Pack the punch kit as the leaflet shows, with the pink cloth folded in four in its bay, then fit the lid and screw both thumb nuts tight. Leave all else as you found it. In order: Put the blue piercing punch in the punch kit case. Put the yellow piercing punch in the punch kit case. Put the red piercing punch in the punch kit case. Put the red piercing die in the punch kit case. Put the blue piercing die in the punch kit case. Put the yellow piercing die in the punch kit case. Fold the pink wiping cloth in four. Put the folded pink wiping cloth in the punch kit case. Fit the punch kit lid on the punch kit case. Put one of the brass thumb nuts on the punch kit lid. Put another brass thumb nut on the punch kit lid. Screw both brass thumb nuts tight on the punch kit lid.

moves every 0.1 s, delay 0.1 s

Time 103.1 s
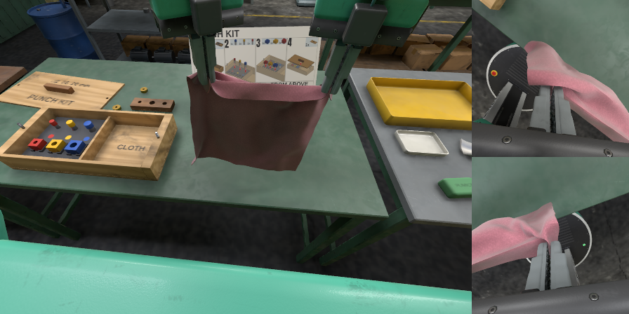C553 R542555325500600500596500472003e628518294 L491554330500600500591499542003e401522323 E506553

R501509541 L501510540e505504504
R501510541 L501510542e506498502
R501510540 L501509540e508501504
R500512535 L501510535e509507507
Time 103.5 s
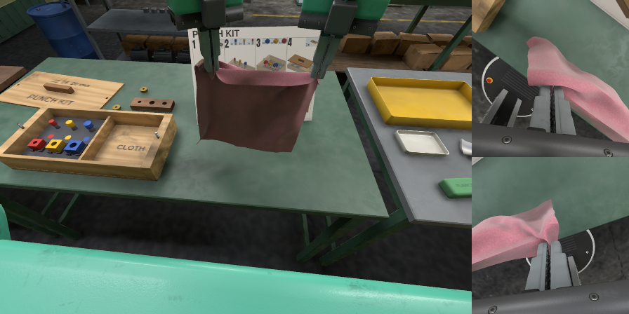C553 R543559341500600499596500472003e624521298 L491558346500600500591500542003e403523324 E506553

R500514529 L501514529e508511508
R500519520 L500519519e506511507
R500522509 L500522508
R501523497 L501523497
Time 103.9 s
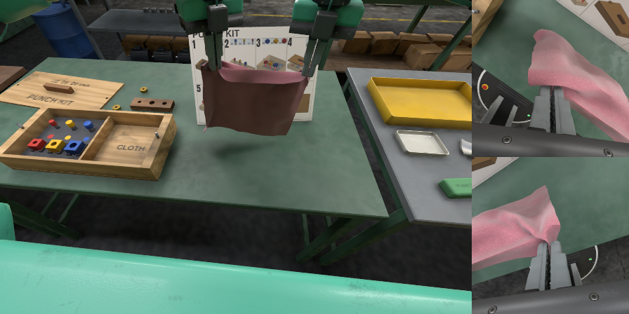C553 R543568352500600500596500472003e621527304 L492567357500600500591500542003e405528326 E506553

R501522489 L501523489
R502522484 L501522484
R502521480 L502521480
R502520477 L502520478
